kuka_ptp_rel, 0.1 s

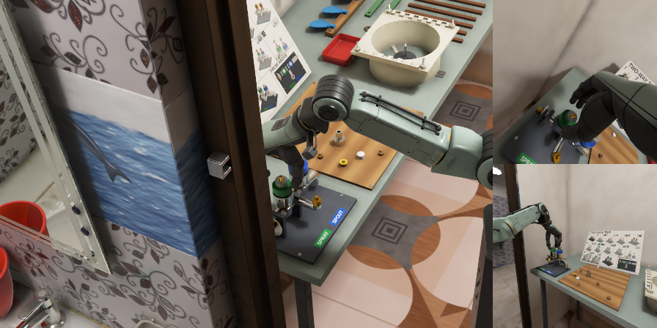R joints -87 6 112 -8 -81 11, 120 526 146, 1 1 -100, 27 96 1, 52, tips 20 15 149, 31 86 150, 8 86 150, -13 48 80. Torso joints 789. Camera -1084 283 1347, 71 18 -68, 15 -98 -10

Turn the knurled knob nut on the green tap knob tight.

PTP_REL {A1 2.06, A2 0.23, A3 -0.38, A4 5.69, A5 -0.22, A6 -8.13}
GRIP(46.8)
SET_thumb({thumb_x -0.5, thumb_y 2.8, thumb_z 0.0})
SET_index({index_x 0.0, index_y -1.7, index_z 0.0})
SET_middle({middle_x 0.0, middle_y -1.7, middle_z 0.0})
